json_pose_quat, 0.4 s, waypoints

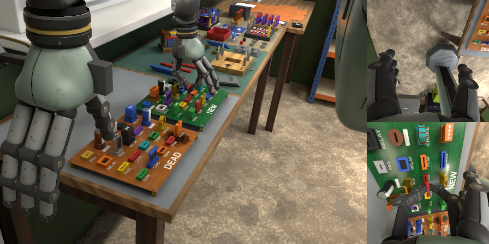R 463 -356 49, -15 1 -99, -99 2 15, 0, tips 0 -9 144, 23 78 145, 0 7 146, -23 78 145. L 399 269 216, 0 0 -100, 0 -100 0, 126, tips 0 76 145, 23 -74 147, 0 -74 147, -23 -74 147. Base. Camera 179 535 471, 27 -82 -51, -93 -36 8
{"right": {"position": [0.463, -0.356, 0.049], "rotation": [0.050, 0.697, -0.713, -0.055], "gripper": 0.000, "thumb": [0.000, -0.009, 0.144], "index": [0.023, 0.078, 0.145], "middle": [0.000, 0.007, 0.146], "ring": [-0.023, 0.078, 0.145]}, "left": {"position": [0.399, 0.269, 0.216], "rotation": [0.000, -1.000, 0.000, 0.001], "gripper": 0.126, "thumb": [0.000, 0.076, 0.145], "index": [0.023, -0.074, 0.147], "middle": [0.000, -0.074, 0.147], "ring": [-0.023, -0.074, 0.147]}, "base": [0.000, 0.000, 0.000]}

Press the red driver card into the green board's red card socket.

{"right": {"position": [0.464, -0.355, 0.048], "thumb": [0.000, 0.013, 0.131], "index": [0.023, 0.079, 0.145], "middle": [0.000, -0.028, 0.122]}, "left": {"position": [0.399, 0.270, 0.216]}}
